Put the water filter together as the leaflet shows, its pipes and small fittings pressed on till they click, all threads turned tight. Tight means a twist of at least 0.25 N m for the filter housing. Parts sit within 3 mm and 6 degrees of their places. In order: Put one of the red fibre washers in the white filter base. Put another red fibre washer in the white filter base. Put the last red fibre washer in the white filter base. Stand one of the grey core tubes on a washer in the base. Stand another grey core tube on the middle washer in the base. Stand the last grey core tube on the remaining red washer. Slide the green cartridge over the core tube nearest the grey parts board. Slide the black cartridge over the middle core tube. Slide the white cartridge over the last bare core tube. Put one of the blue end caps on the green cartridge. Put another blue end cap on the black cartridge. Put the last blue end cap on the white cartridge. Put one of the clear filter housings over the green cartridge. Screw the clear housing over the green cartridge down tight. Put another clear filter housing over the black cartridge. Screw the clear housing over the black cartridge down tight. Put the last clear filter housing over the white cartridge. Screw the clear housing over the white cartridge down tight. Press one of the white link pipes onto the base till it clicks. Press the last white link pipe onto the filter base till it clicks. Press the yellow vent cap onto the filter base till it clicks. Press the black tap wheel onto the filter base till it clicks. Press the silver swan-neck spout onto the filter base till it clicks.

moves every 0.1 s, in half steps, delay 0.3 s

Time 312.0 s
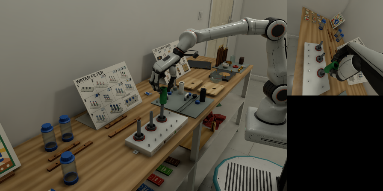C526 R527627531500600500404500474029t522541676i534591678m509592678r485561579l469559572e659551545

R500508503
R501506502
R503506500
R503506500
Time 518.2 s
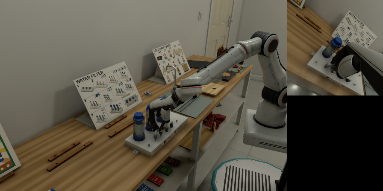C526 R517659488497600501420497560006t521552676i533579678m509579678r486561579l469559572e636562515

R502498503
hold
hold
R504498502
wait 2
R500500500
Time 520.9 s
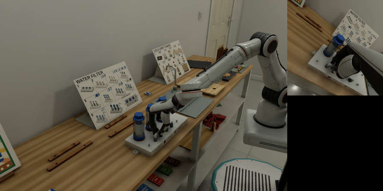C526 R517663488496600501420496560006t521552676i533579678m509579677r486561579l469559572e635563515

R504508505
R504504505
hold
hold
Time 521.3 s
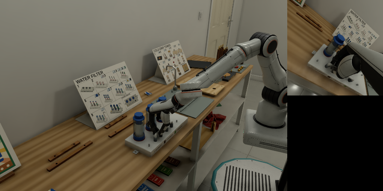C526 R517663488497600501420497560006t521552676i533579678m509579677r486561579l469559572e635563515

R505500504
R505496504
hold
hold
hold
R503498500
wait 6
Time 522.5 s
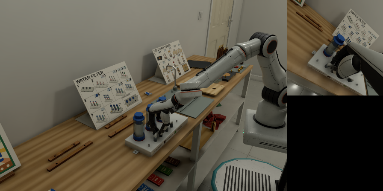C526 R517663488497600501420497560006t522552676i533580678m509579677r486561579l469559572e635563515

hold
Rt502525491i498487495m499488494
Rt501507498i500496499m500496499
Rt500499500i500501500m500501500
R503498500t500499500i499501500m500501500
Rt500499500i499502500m500502500
Rt500498500i500502500m500502500
Rt500496500i500505500m500505500r500499502l500499502
Rt500496500m500505500r501497505l500498505
Rt500498500i501503500r501497509l501496506
Rm500501500r499499506l501498507
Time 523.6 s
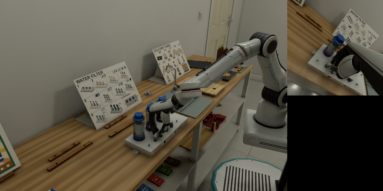C526 R517663488497600501420497560012t522549676i533583678m509582678r486561579l469559572e635563515

Rr499499504l501500505
Rr499500503l500501504
Rr500500503l501500502
Rr500500503l500500502
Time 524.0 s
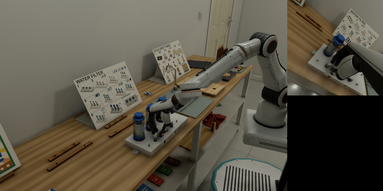C526 R517663488497600501420497560020t521546676i534587678m509587678r487558587l469556579e635563515

Rr500500503l501499502
R501492502t500496501i500504500m500504500
R502472503r500499502l501499501
R504448505t500497500
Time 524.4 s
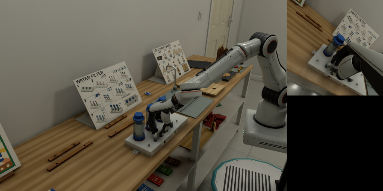C526 R517663488497600501420497560019t522546676i534587678m509587678r486558592l469556583e635563515

R502422503
R502408503
R503390510500498500500
R506386528500494500500
